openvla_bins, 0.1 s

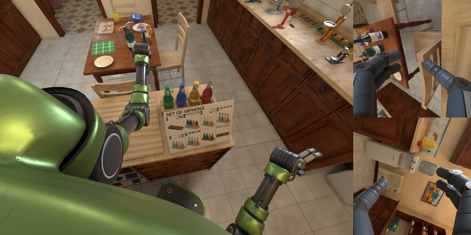R 607 198 625, 94 -8 33, 12 -82 -55, 80, tips 0 -49 145, 12 47 146, -12 48 146. L -206 -312 932, -9 -17 98, -11 98 16, 36, tips 0 27 145, 12 -26 146, -12 -26 147. Base. Camera 885, 0 -53 -85

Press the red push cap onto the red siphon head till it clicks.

128 128 128 128 128 128 163 128 128 128 128 128 128 128 128 128 128 128 128 128 128 128 74 128 128 128 128 128 128 128 128 128 128 128 128
